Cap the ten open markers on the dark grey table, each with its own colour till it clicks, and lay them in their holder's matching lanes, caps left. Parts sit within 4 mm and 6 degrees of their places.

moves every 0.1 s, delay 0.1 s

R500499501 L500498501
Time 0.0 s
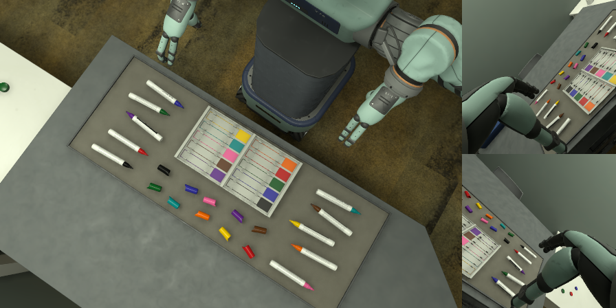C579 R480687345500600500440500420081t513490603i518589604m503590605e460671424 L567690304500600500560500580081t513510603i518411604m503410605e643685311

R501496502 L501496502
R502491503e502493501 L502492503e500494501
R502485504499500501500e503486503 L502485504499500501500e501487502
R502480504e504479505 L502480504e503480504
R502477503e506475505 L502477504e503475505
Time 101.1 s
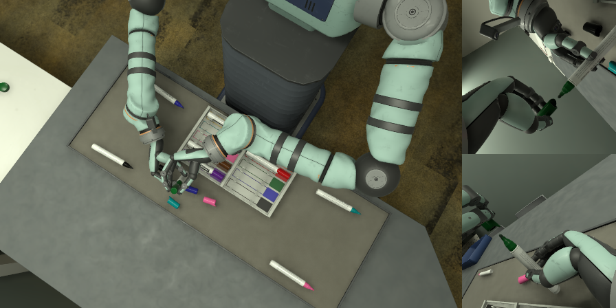C579 R472752284585515449447533422011t513527604i518550605m503551605e451732398 L472727276463531412593505463011t512474605i518450606m503450606e577698279

R501504503 L501508506
R502504503 L502512507
R501503503 L502514506
L501514506
L502514507
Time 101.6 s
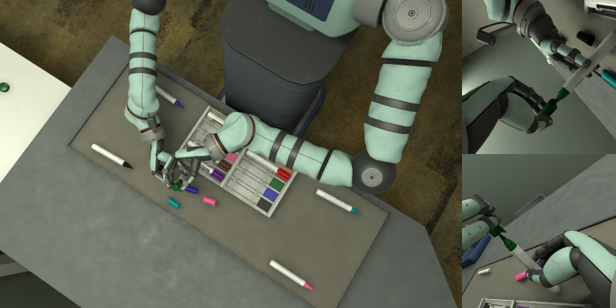C579 R472754285585515449447533422011t513527604i518550605m503551605e452732399 L472732278463530412593505463011t512474605i518450606m503450606e576702281

R501499501 L502511506
Rm501495497 L501509505
hold
L501500501
Lt502487496i500507498
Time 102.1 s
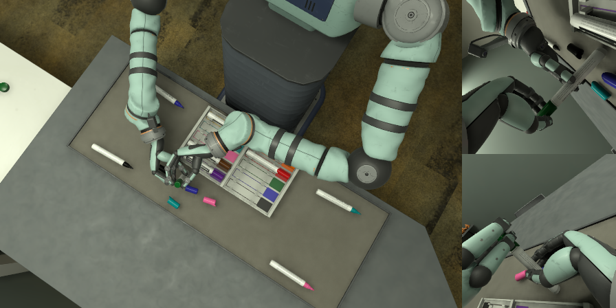C579 R472754285585515449447533422011t513527604i518550605m504551605e452733399 L472739280463531412593506463011t512474605i518450606m503450606e576706284

hold
Lt501490497i500506498m500503498
L501499501t500497499i500502499m500501499
Lt500501500i499500500m500499500
L500500501t500502500i499499500m500499500
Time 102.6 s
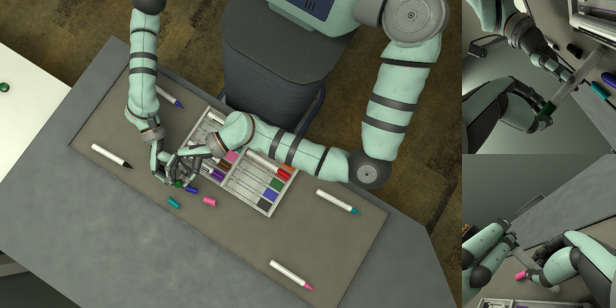C579 R472754285585515449447533422011t513527604i518550605m504551605e452733399 L472739280463531412593506463012t512474605i518450606m503450605e576706284

L500499501t500502500i499498500m500498500
L501494499504501496500t500502500i500497500m500497500e497487493
L500487496507502492500t500505500i500493500m500493500e496474486
Rt502512496m500496498 L499484496509503490500t500506500i500491500m500491500e495468485
L498484497510504490500
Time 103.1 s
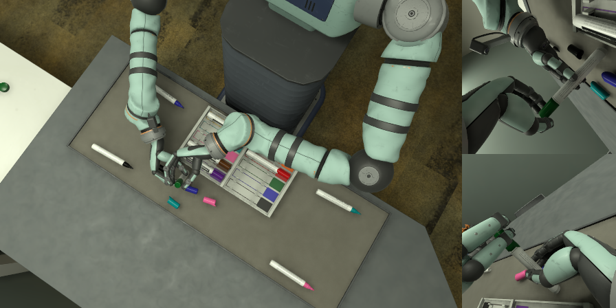C579 R472754285585515449447533422011t513527604i518550605m504551605e452733399 L472737279463537415592502461020t512478605i517446606m503446605e575701281

L494487500508503492500t501502500i500497500
L490493502505501495500
L491498504m501500500
L494502505
L498504505
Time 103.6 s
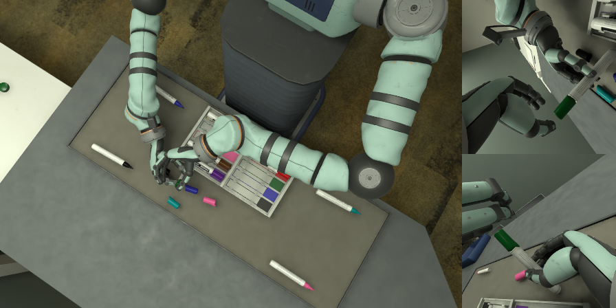C579 R472754285585515449447533422011t513527604i518550605m504551604e452733399 L468733279466551421591496458031t513482605i517439606m503439605e570690277

L500506504
L501509504
L501511506
L500509506i500500499
L500506504t508498500
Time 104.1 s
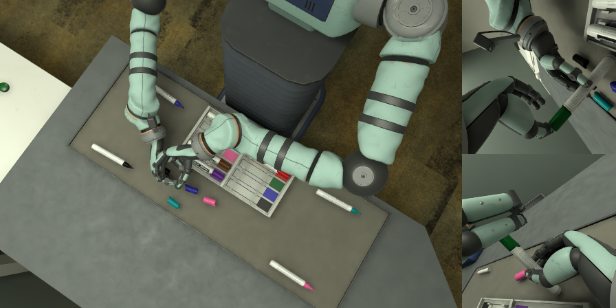C579 R472754285585515449447533422011t513527604i518550606m504550604e452733399 L468737281466551421591495458032t506484604i517440606m504439605e569694279

L501504503t512497501
L501503502t515495501
Lt517494501
Lt519493500
Lt521493500
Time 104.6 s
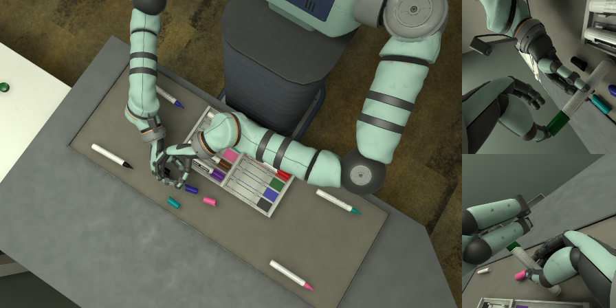C579 R472754285585515449447533422011t513527604i518550606m504550604e452733399 L467738282466551421590495458034t502485604i517440605m504439605e569695280

Rt501511497m500497500 Lt522492500
L501501501t523492499
L500488496t524491499
L502474492t523490498e503480492
L516471494502494504500t517492498e514487492
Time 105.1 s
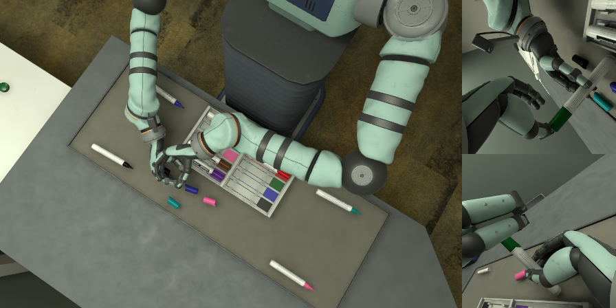C579 R472754285585515449447533422011t513527604i518550606m503550605e452733399 L467737282466551421590495458032t508484604i517440605m504439605e569693279

R502497500 L533476496503486508500t504496499
R504492501501499500500 L551485496508475514500t489504502
R508486502502498500500 L563493495514464521500t485506502
R522481502505495505500e493494495 L568499493517457523500t488506501
R537480502508492511500 L568505493519455522500t493503500
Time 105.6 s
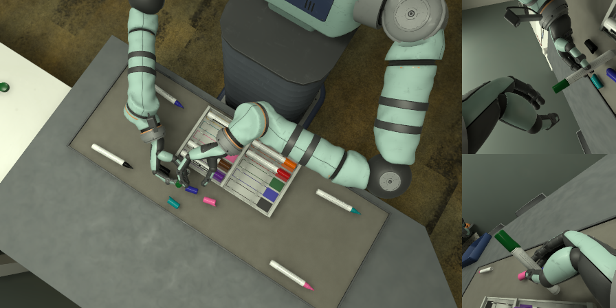C579 R473751285585516450448534422011t513527604i518550605m503550606e450732399 L488727278483558420598518492027t520479604i517440605m504439605e585701280

R545485502510490521500 L568509493522458518500e534551542
R549490503512489531500 L569511491524462513500e534540541
R550495503511489536500 L569513490526469508500e536528538
R551499502510489538500 L569516490528476505500e541517533
R552503502509491539500 L569518491526483503500e550502526
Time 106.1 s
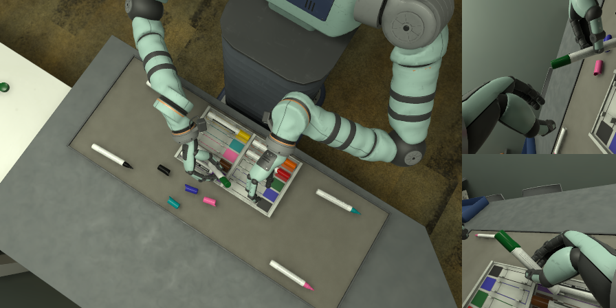C579 R497747287575560472448527419011t513527604i518550605m504550606e451728387 L526733274512587453568527568030t513482604i517440605m504439605e606725300

R551507503508492539500 L569521492523489502500
R545511503509493538500 L568522493519493504500
R537514503510495536500 L566523494514494506500
R524512503507497527500e536488473 L558523495509494506500
R511509503504499516500e516487482 L547522496506495507500e536483538
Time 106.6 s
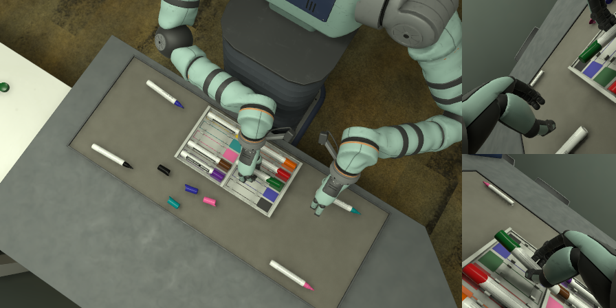C579 R519752288524597492448506414011t513527604i518550605m504550606e473724364 L559744271511599492553501585030t513482604i517440605m504439605e640716315

R502505502502500507500e506492490 L530518498503497506500
R499501501 L515513500500499504500
L506507501499500502500
hold
Rm500496498 L500499501
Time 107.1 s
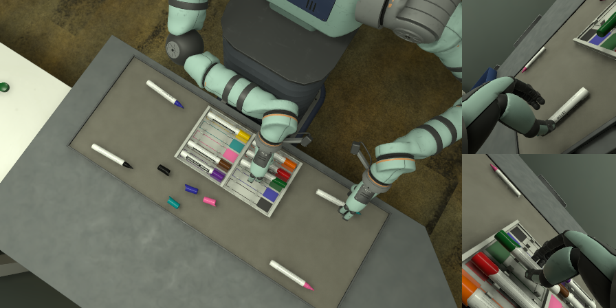C579 R523756288503600497449499414011t513527604i518550605m504550606e477720359 L578755269500600500548500588030t513482604i517440605m504439605e651712329

hold
hold
hold
R499499502 L498498502
R498499502 L498498502
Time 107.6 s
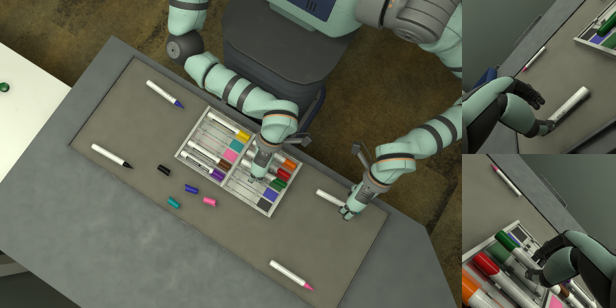C579 R523756288503600497449499414011t513526604i518550605m503550605e477720359 L578755269500600500548500588030t513482604i517440605m504439605e651712329

hold
R500498502
hold
hold
R499504501e499497498
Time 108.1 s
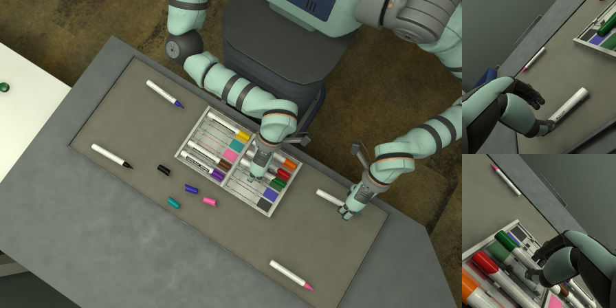C579 R523756289503600497449499414011t513526604i518550605m503550605e477721359 L577755269500600500548500588030t513482604i517440605m504439605e651712329

R499509501501501500500e498495497
R499511502501502500500e498494494
R499512502500502500500e497492493
R499509501e497492494
R499504501500501500500e498493495
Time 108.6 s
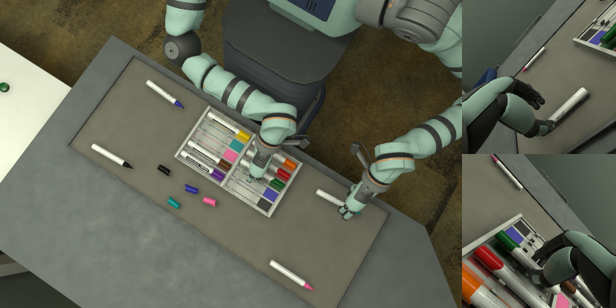C579 R522762289503600498447500415011t513526604i518550605m503550605e475718358 L577755269500600500548500588030t513482604i517440605m504439605e651712329

hold
R500499501
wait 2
Rt501509497i499494498m500497499
Rt500503499i500498499m500499499
Rt500499500i500501500m500501500
Rt500499500i500501500m500501500
Rt500498500i500502500m500502500
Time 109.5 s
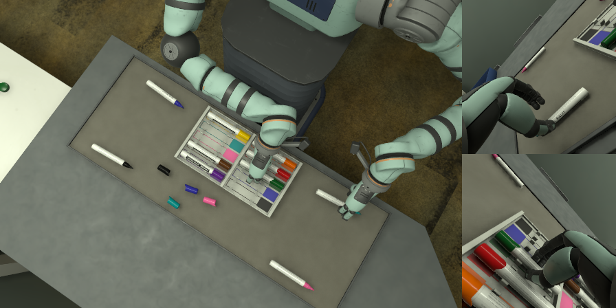C579 R522763289503600498447500415013t513525604i518551605m503551605e475716356 L577755269500600500548500588030t513482604i517440605m504439605e651712329

Rt500498500i500502500m500503500
Rt500498500i500503500
Rt500499500i500503500m500502500
R499497501
R499495502m500501500
R500493502
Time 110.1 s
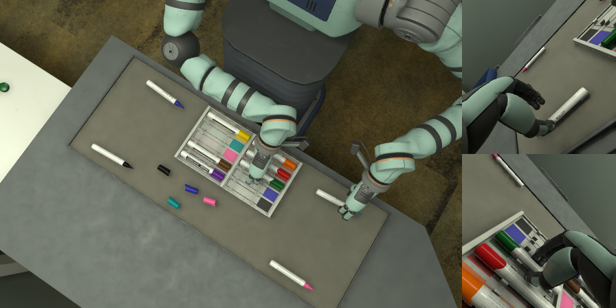C579 R522763289503600498447500415019t513523604i518555605m503554605e475716356 L577755269500600500548500588030t513482604i517440605m504439605e651712329

R500488502
R499481501
R490476498
R477473494
R460477489500501501500e473487498
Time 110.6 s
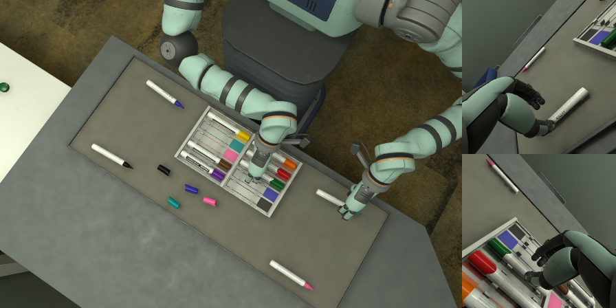C579 R522757289503600498447500415019t513523604i518555605m503555605e473715356 L577755269500600500548500588030t513482604i517440605m504439605e651712329

R446484485e466484500
R440491483501501501500e466484504
R438496482501502501500e470485506
R439501483e474487506
R440504483500502501500e478488506
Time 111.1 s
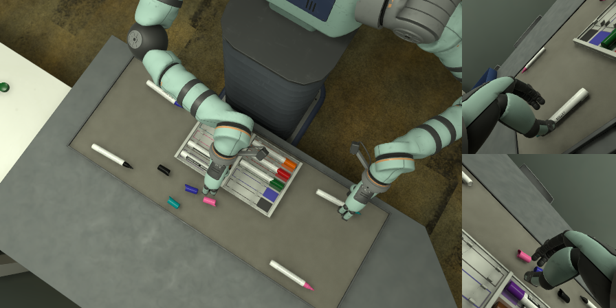C579 R492749280502600500445501417019t513523604i518555605m503555605e456708358 L577755269500600500548500588030t513482604i517440605m504439605e651712329

R446508485500502501500e485490504
R454510488500502501500e490493502
R469509492
R484508496
R494504499
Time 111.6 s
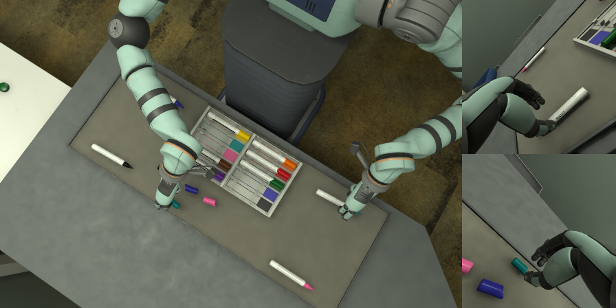C579 R465754272500600501442501418020t513523604i518555605m503555605e448703360 L577755269500600500548500588030t513482604i517440605m504439605e651712329

hold
R500499502
hold
R500500501m500501500 L499500501t500499500i500501500m500501500
R503505497 L495505502
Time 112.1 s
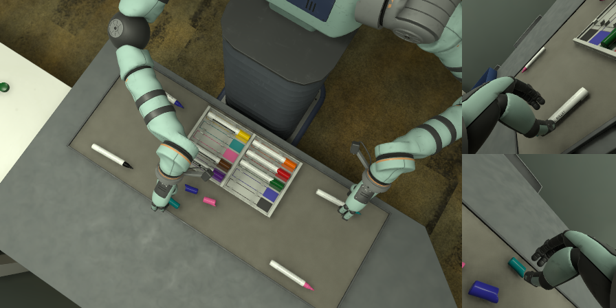C579 R464755272500600500442500418020t513523604i518555605m503555605e448703360 L577755269500600500548500588030t513482604i517440605m504439605e651712329

R506512494 L491511503500501500500
R505517495 L492517503
R504518497 L494519503
R502514499 L496514503
R500508501 L499508502
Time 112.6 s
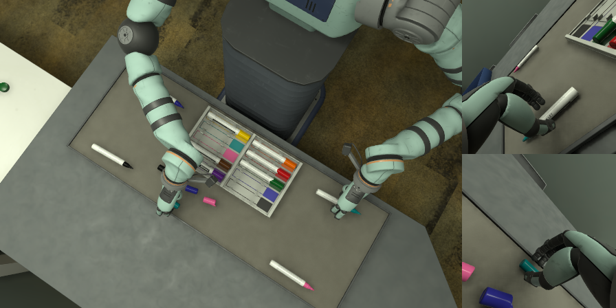C579 R466763269500600501442501418020t513523604i518555605m503556605e453705357 L574763270500600500549500587028t513481604i517440605m504440605e648717330

hold
R500500501
hold
Ri500501500
L499499501
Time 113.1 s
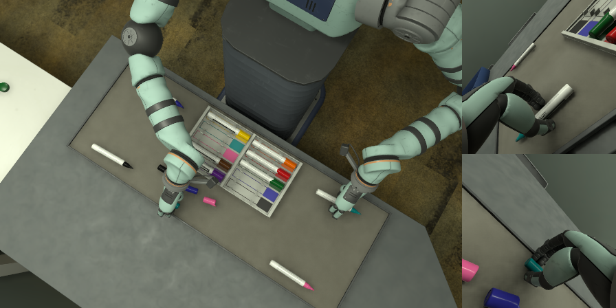C579 R466765269500600500442500418020t513523604i518555605m503556605e455706357 L574765270500600500549500587028t513481604i517440605m504440605e647718331

hold
Rt500505500i500496500m500495500 Lt500495500i500504500m500505500
hold
Ri500495500m500495500 Lm500505500
Rt500505500i500495500m500495500 Lt500496500i500504500m500505500
Rt500502500i500499500m500499500 Lt500496500m500505500
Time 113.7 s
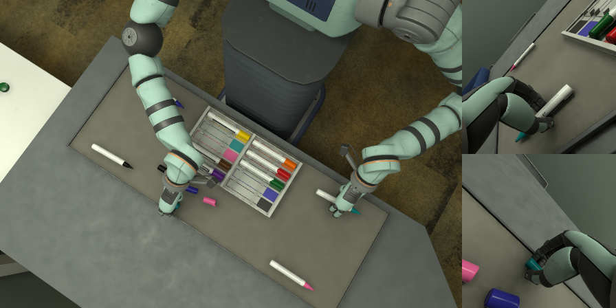C579 R466765268500600500442500418014t513526605i518553606m503552605e455706357 L574765270500600500549500587020t513477605i517444605m504445605e647718331

R500500502t501506498i500496499m500498499 Lt500496500i500504500m500505500
Rt501511496i500494497m501497498 Lt500495500i500504500m500505500
Rt501513496i499492497m501496498 Lt500499500m500501500
Rt501512496 L500499501i500504500
Rt501512496i499492497m500495498 Lt500495499i500501500m500502499
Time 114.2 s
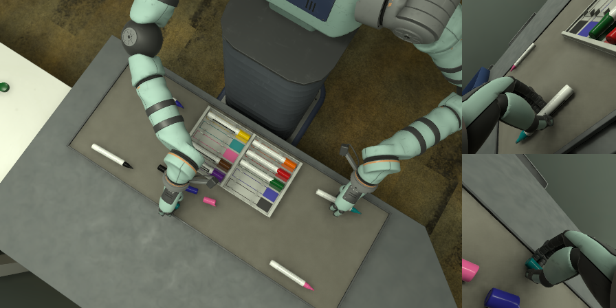C579 R466765269500600500442500418012t513527604i518552605m504551605e455706357 L574765270500600500549500587013t513475605i517449605m504449606e647718331

Lt500490497i500503498m500504498
Lt501485496i500506498m500506498
R499497502 L499494501t501486495i500507497
R499492502 L498486501t501487496m500506498
R500484501499501498500 L489475502498501500500
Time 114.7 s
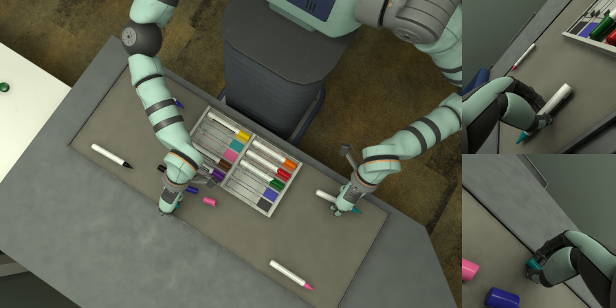C579 R466765269500600500442500418011t513527604i517551605m504551605e454706357 L574764270500600500549500587011t513472605i518449605m504449606e647718331

R500475502497501493500 L474464504496504500500
R499471503493501484500e477494513 L460463507490511498500
R498470504488502472500 L449470509483520497500
R498469505485503463500 L442479510479525495500
R499468505484503459500 L439486510477528492500
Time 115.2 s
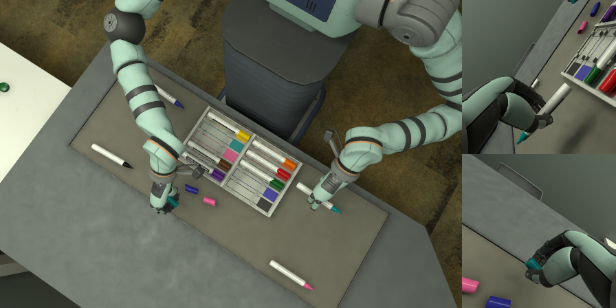C579 R467751269531594487441508420011t513527604i517551605m504551605e445705363 L554748272502598480567514573011t513473605i518449605m504450606e640720321

R500469505484503458500 L438491510475529490500
R502470505484502458500 L438495509475530488500
R505472505484502457500 L439499509475530487500
R507473504485502457500 L439503509474530487500
R510478502486501459500 L440506508473529487500
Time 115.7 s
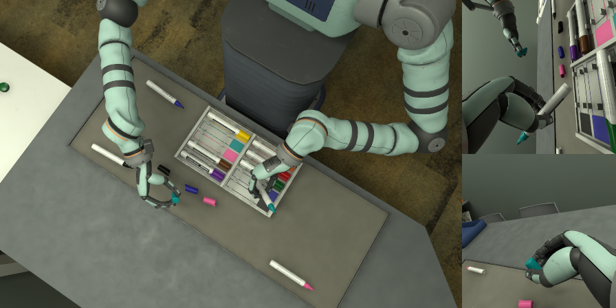C579 R470733271585538463452527417011t513527604i517551605m503551605e439713379 L520745275498577437597517518011t514473605i518449605m504450606e618726306

R515486500486501463500 L441508507471528486500e455490473
R515495499489501471500 L444510506471525486500e454489477
R511501498494501483500 L451513505473520488500e456491485
R506503499 L463513503479515491500
R503501500499500498500 L477510501488509496500
